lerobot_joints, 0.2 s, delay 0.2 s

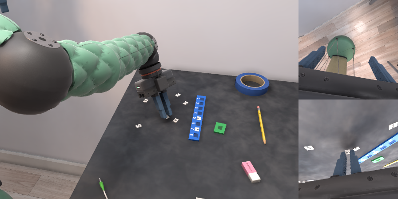R joints 53 57 -80 95 44 -88 -45, 727 -514 792, 4 -49 -87, 100 0 5, 11. L joints 140 -7 -143 136 109 -19 103, 443 -34 1064, 0 0 -100, 0 -100 0, 110. Torso joints 804. Camera 254 -1097 1390, 47 66 -59, 81 -59 -2
{"right_j1.pos": 52.9, "right_j2.pos": 57.2, "right_j3.pos": -80.5, "right_j4.pos": 94.6, "right_j5.pos": 43.6, "right_j6.pos": -88.0, "right_j7.pos": -45.0, "right_grip.pos": 10, "left_j1.pos": 139.7, "left_j2.pos": -7.1, "left_j3.pos": -142.9, "left_j4.pos": 135.9, "left_j5.pos": 109.3, "left_j6.pos": -19.5, "left_j7.pos": 103.1, "left_grip.pos": 100, "t1.pos": 804.5}

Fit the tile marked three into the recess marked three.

{"right_j1.pos": 55.8, "right_j2.pos": 47.3, "right_j3.pos": -74.5, "right_j4.pos": 73.6, "right_j5.pos": 55.1, "right_j6.pos": -96.5, "right_j7.pos": -31.1, "right_grip.pos": 0, "left_j1.pos": 139.8, "left_j2.pos": -7.1, "left_j3.pos": -142.8, "left_j4.pos": 136.0, "left_j5.pos": 109.4, "left_j6.pos": -19.6, "left_j7.pos": 103.1, "left_grip.pos": 100, "t1.pos": 803.4}
